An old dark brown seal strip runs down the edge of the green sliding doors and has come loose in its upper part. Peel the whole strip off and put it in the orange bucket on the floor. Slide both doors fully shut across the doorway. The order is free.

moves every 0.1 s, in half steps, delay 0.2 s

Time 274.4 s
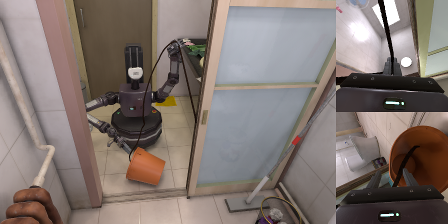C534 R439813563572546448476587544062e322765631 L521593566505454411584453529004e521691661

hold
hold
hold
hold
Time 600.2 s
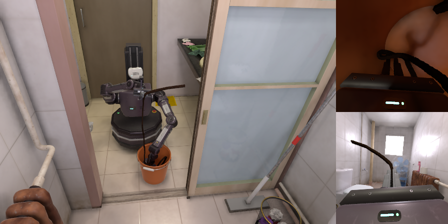C534 R475658524523468408403484481004e391704620 L469882574471595506581528449009e522777625

L509406499498500489500
L510414500500502490500
L507446500500502493500
hold
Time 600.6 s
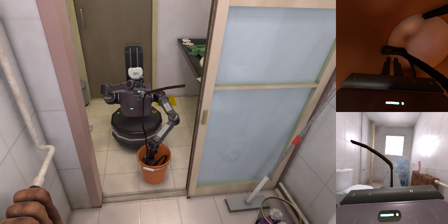C534 R475658524523468408403484481004e391704620 L471865574478597505583522448010e527767624

L501498502
hold
hold
hold
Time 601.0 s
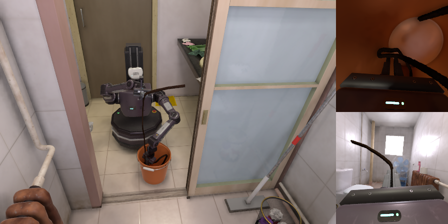C534 R475658524523468408403484481004e391704620 L471863574479598505583521448010e527766624

hold
hold
hold
hold
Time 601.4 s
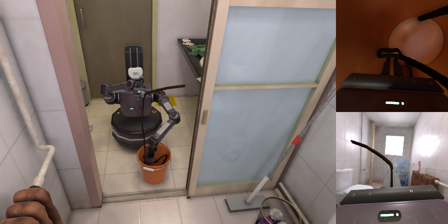C534 R475658524523468408403484481004e391704620 L471863574479598505583521448010e527766624

hold
hold
hold
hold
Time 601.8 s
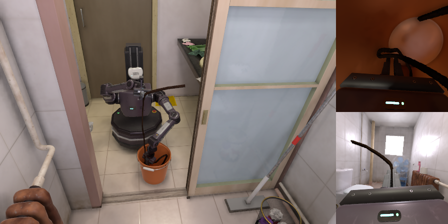C534 R475658524523468408403484481004e391704620 L471863574479598505583521448010e527766624

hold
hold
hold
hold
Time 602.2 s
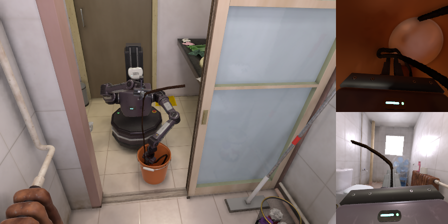C534 R475658524523468408403484481004e391704620 L471863574479598505583521448010e527766624

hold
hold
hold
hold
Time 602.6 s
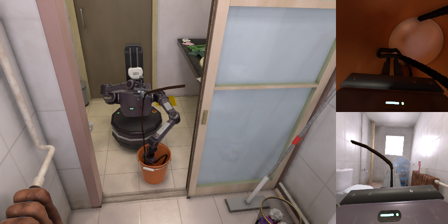C534 R475658524523468408403484481004e391704620 L471863574479598505583521448010e527766624

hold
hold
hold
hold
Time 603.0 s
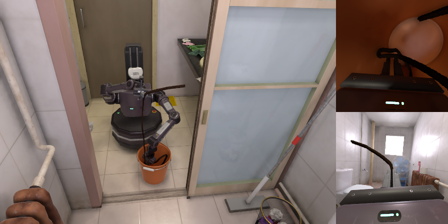C534 R475658524523468408403484481004e391704620 L471863574479598505583521448010e527766624

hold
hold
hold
L501480504
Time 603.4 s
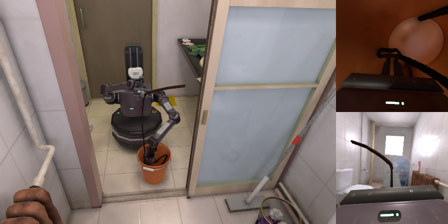C534 R475658524523468408403484481004e391704620 L471863574479598505583521448010e527766624

L503460508501500497500
L506450508e511470502
L506452508501500497500
L503456505502500496500
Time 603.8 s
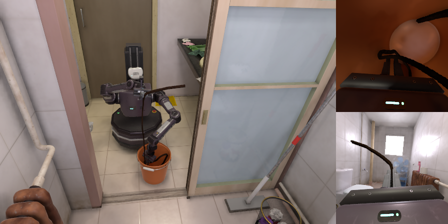C534 R475658524523468408403484481004e391704620 L472856575480598505583520448010e529762625

L501458502502500496500
L500460500
L500462500501500497500e497472495
L499476503
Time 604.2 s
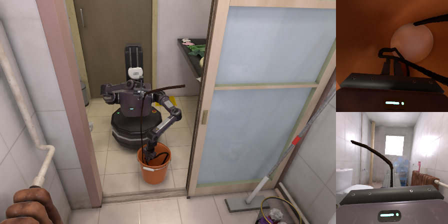C534 R475658524523468408403484481004e391704620 L473847575482598506583518448009e530757625

hold
hold
hold
hold
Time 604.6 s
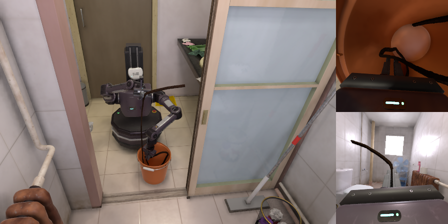C534 R475658524523468408403484481004e392704620 L473844575483598507584518448009e530754625

hold
hold
hold
hold
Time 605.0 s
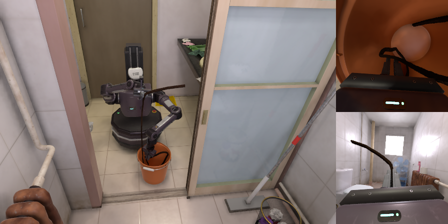C534 R475658524523468408403484481004e392704620 L473844575483598507583518448009e530754625

hold
hold
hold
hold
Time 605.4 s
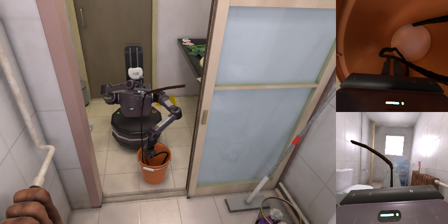C534 R475658524523468408403484481004e392704620 L473844575483598507583518448009e530754625

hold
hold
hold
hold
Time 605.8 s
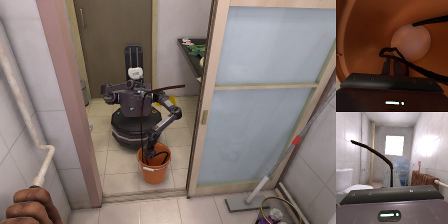C534 R475658524523468408403484481004e392704620 L473844575483598507583518448009e530754625

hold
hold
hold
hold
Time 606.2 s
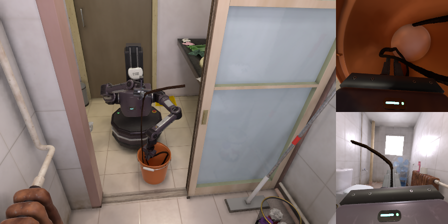C534 R475658524523468408403484481004e392704620 L473844575483598507583518448009e530754625

L494476502498500501500
L456368506486498507500
L423272511477496513500e523410523
L445326511482496510500
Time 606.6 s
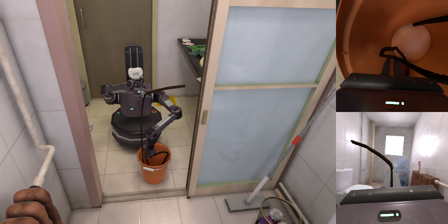C534 R475658524523469408403483481004e392704620 L469833576481598502583518448010e532750626

L481440508
L497496502
hold
hold
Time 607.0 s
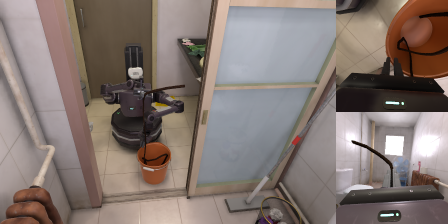C534 R475658524523468408403484481004e391704620 L462810577476597495584517448010e534741628

hold
hold
hold
hold
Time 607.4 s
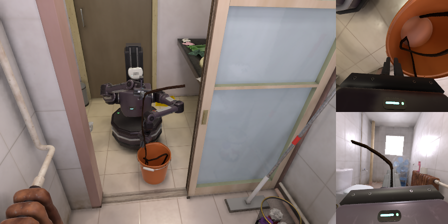C534 R475658524523468408403484481004e391704620 L462810577476597495584517448010e534741628

hold
hold
hold
hold
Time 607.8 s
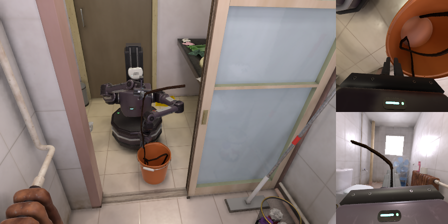C534 R475658524523468408403484481004e391704620 L462810577476597495584517448010e534741628

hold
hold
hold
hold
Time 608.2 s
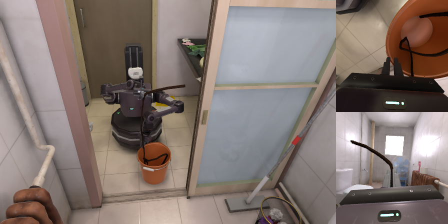C534 R475658524523468408403484481004e391704620 L462810577476597495584517448010e534741628

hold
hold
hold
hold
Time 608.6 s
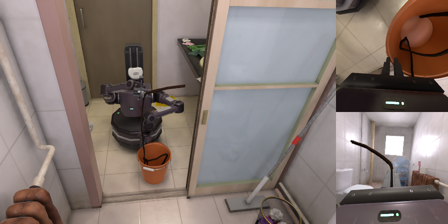C534 R475658524523468408403484481004e391704620 L462810577476597495584517448010e534741628

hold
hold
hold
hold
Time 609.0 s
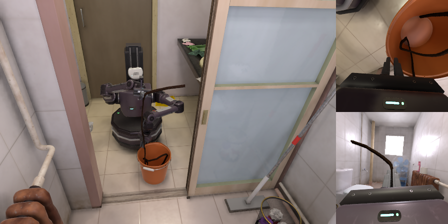C534 R475658524523468408403484481004e391704620 L462810577476597495584517448010e534741628

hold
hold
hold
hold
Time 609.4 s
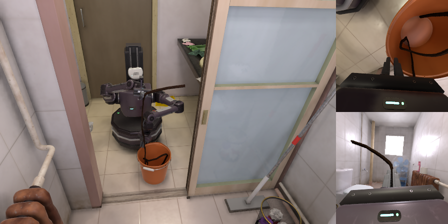C534 R475658524523468408403484481004e391704620 L462810577476597495584517448010e534741628

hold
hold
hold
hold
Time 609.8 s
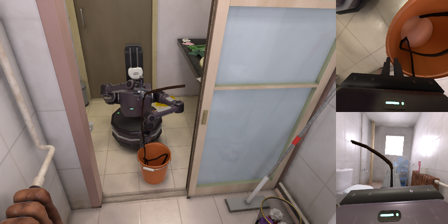C534 R475658524523468408403484481004e391704620 L462810577476597495584517448010e534741628

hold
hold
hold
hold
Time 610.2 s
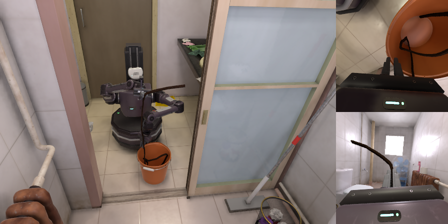C534 R475658524523468408403484481004e391704620 L462810577476597495584517448010e534741628

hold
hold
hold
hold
